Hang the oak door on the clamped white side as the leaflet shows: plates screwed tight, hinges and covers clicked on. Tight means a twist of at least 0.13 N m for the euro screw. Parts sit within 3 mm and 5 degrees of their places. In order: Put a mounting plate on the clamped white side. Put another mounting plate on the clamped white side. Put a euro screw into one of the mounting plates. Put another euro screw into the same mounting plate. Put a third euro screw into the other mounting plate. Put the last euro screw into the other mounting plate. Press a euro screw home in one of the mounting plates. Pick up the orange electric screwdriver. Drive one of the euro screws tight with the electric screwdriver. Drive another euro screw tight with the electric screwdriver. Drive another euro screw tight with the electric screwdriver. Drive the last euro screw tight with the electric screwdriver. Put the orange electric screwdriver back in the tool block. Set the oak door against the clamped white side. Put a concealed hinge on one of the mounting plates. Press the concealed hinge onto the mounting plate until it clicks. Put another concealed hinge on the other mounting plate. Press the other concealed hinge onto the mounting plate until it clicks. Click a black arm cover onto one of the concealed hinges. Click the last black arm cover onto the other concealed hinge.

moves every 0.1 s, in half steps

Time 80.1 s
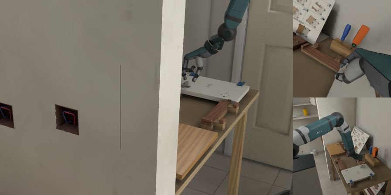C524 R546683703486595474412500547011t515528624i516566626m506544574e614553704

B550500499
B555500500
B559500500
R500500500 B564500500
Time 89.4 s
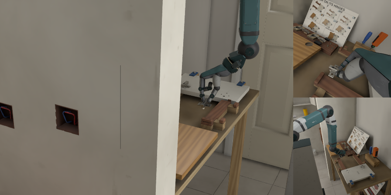C524 R559683658484594471412500547001t516535624i516556626m507545562e595547660

B426500500
B429500500
B431500500
B433500500
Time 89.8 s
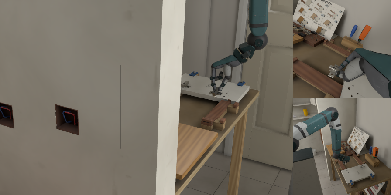C524 R573683685484594471412500547001t516535624i516556626m507545562e608547687

B436500500
B440500500
B445500500
B450500500
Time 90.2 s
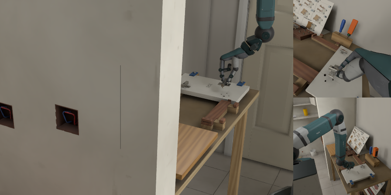C524 R584683707484594470412500547001t516535624i516556626m507545562e620547710

B455500500
B461500501
Rt501514495 B466500501
B472500500
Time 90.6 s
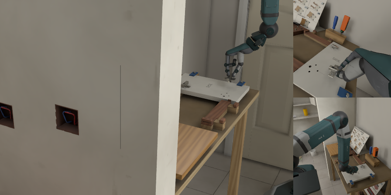C524 R592683721484594470412500547001t516535624i516556626m507545562e628547725

B479500500
B486500500
B492500500
hold
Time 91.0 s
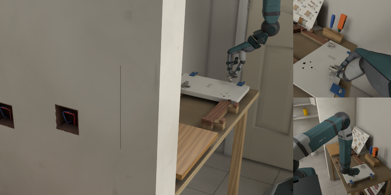C524 R594683726484594470412500547001t516535624i516556626m507545562e631547731

hold
hold
hold
hold
